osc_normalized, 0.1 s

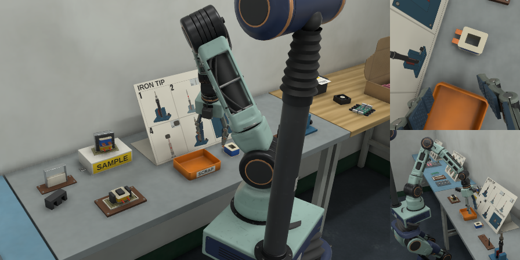R 364 -298 901, 7 -25 -97, -97 -24 0, 74. Camera -348 885 1675, 49 -73 -48, -82 -57 3

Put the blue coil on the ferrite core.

[-0.027, -0.110, 0.000, -0.016, -0.009, -0.189, -0.07]
